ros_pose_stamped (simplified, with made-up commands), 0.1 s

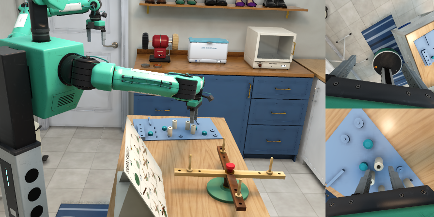R 649 -403 91, 0 0 -100, -98 -21 0, 41. L 568 251 431, 0 0 -100, 0 -100 0, 110. Base. Camera -814 -1265 818, 75 55 -37, 60 -80 4
right_pose: {position: {x: 0.6491, y: -0.4027, z: 0.0909}, orientation: {x: 0.779, y: -0.627, z: -0.001, w: 0.002}}
right_gripper: {position: 0.0409}
left_pose: {position: {x: 0.5683, y: 0.2512, z: 0.4311}, orientation: {x: -1.000, y: -0.001, z: -0.002, w: 0.001}}
left_gripper: {position: 0.1100}
base: {forward: 0.0000, left: 0.0000, turn_left: 0.000}

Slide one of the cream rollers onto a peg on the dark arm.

right_pose: {position: {x: 0.6503, y: -0.4025, z: 0.0762}, orientation: {x: 0.779, y: -0.627, z: 0.000, w: 0.002}}
left_pose: {position: {x: 0.5682, y: 0.2509, z: 0.4311}, orientation: {x: -1.000, y: 0.000, z: -0.001, w: 0.001}}
